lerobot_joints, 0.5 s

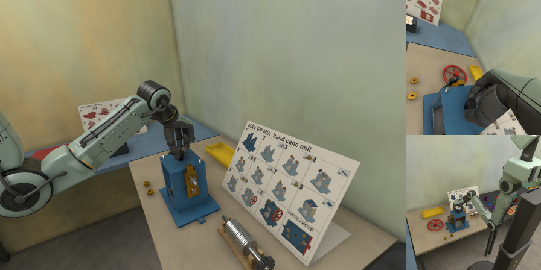R joints -4 0 117 19 -85 -31, 527 114 220, 1 -1 -100, 79 62 0, 25, tips 20 30 149, 31 74 151, 8 75 150, -13 49 80. Torso joints 821. Base. Camera 261 -510 553, 47 79 -38, 83 -54 -10
{"j1.pos": -3.9, "j2.pos": 0.3, "j3.pos": 116.6, "j4.pos": 19.4, "j5.pos": -85.1, "j6.pos": -30.5, "grip.pos": 22, "thumb_x.pos": 19.6, "thumb_y.pos": 30.2, "thumb_z.pos": 148.6, "index_x.pos": 30.6, "index_y.pos": 74.4, "index_z.pos": 150.5, "middle_x.pos": 8.2, "middle_y.pos": 75.2, "middle_z.pos": 150.0, "ring_x.pos": -13.3, "ring_y.pos": 48.6, "ring_z.pos": 79.6, "t1.pos": 821.3, "forward.pos": 0.0, "left.pos": 0.0, "turn_left.pos": 0.0}

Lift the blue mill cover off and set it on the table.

{"j1.pos": -3.9, "j2.pos": 0.4, "j3.pos": 117.0, "j4.pos": 19.4, "j5.pos": -85.5, "j6.pos": -30.4, "grip.pos": 6, "thumb_x.pos": 20.6, "thumb_y.pos": 43.9, "thumb_z.pos": 146.0, "index_x.pos": 29.6, "index_y.pos": 67.6, "index_z.pos": 147.9, "middle_x.pos": 7.7, "middle_y.pos": 68.4, "middle_z.pos": 147.4, "ring_x.pos": -13.3, "ring_y.pos": 48.7, "ring_z.pos": 74.8, "t1.pos": 821.4, "forward.pos": -0.1, "left.pos": 0.0, "turn_left.pos": 0.0}
